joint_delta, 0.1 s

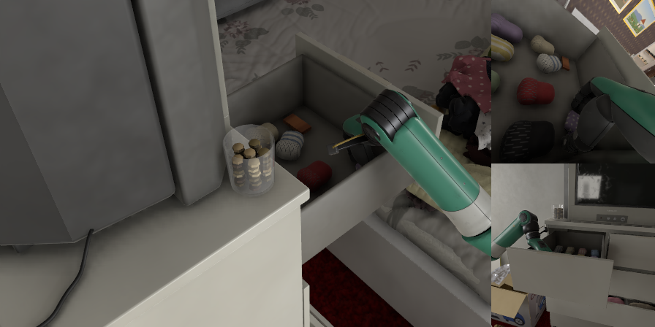R joints 37 24 107 -31 -108 29, 492 -421 23, -13 2 -99, 9 -99 -4, 71, tips 22 10 153, 29 100 154, 5 101 154. Camera 725 447 934, 1 -71 -71, -99 7 -8

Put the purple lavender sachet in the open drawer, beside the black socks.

R500500500500500500503t500498500i500502500m500502500
